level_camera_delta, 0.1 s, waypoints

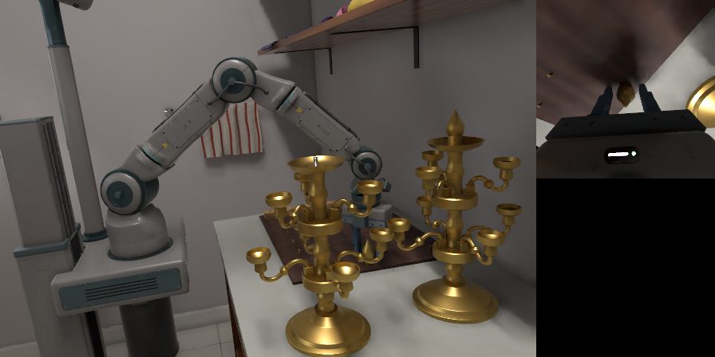R 206 440 971, 0 100 0, 77 0 -63, 48. Base. Camera 479, -2 23 97, 100 10 0

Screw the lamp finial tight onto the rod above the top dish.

R500506499500500500500 B500500500
